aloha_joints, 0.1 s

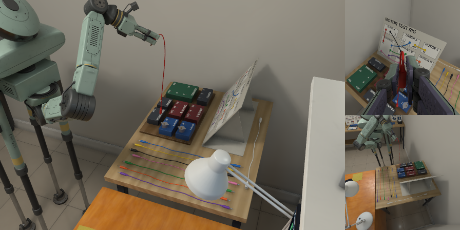R joints 18 117 -36 106 -91 96 51, 546 329 496, 55 61 -57, 74 -67 0, 11. Torso joints 580. Base. Camera 1273 -654 1059, -43 66 -61, 84 54 0
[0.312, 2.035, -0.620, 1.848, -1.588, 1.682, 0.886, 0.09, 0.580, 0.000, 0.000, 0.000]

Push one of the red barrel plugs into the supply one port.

[0.278, 2.061, -0.593, 1.892, -1.550, 1.707, 0.954, 0.00, 0.579, 0.000, 0.000, 0.000]
